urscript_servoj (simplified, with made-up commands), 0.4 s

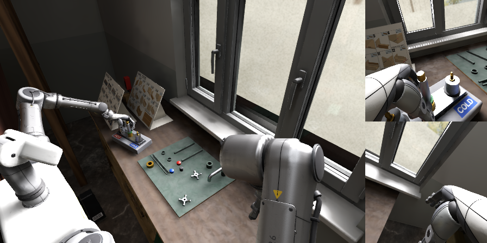R joints 86 109 -46 102 -89 98 -137, 455 -480 1224, 0 1 -100, 88 -48 0, 104, tips 9 -10 133, 25 112 135, 7 113 135, -11 113 131. L joints 87 97 -110 103 137 -19 -10, 592 485 866, 2 -41 -91, -99 9 -7, 10, tips 17 -33 123, 18 -69 124, 7 -48 68, -11 -46 60. Torso joints 621. Base. Camera 101 -566 1690, 55 61 -57, 71 -70 -5
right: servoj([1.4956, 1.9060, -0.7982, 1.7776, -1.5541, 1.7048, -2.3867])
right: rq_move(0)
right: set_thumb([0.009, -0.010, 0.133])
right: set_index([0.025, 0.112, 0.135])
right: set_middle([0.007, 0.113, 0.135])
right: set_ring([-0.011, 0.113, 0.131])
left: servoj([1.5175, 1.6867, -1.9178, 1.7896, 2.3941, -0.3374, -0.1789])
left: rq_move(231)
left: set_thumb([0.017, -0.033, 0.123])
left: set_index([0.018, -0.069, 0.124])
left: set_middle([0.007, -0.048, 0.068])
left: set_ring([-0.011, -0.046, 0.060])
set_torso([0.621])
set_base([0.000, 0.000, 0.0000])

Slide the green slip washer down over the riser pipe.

left: servoj([1.5184, 1.6872, -1.9189, 1.7901, 2.3929, -0.3372, -0.1777])
left: rq_move(236)
left: set_thumb([0.017, -0.033, 0.122])
left: set_middle([0.007, -0.049, 0.068])
set_base([0.000, 0.000, -0.0001])
